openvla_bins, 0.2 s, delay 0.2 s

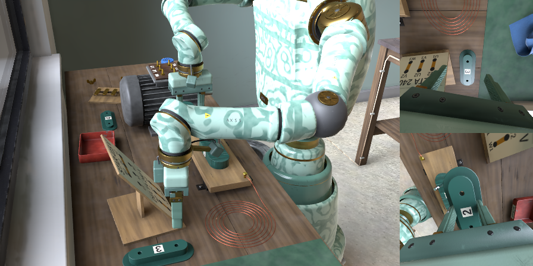R -27 -53 1180, -1 87 49, -96 13 -25, 46. L -49 159 905, -1 86 50, 7 50 -86, 88. Base. Camera 716, 0 -87 -49

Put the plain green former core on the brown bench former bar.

128 128 128 128 128 128 83 118 139 123 128 117 122 204 128 128 128
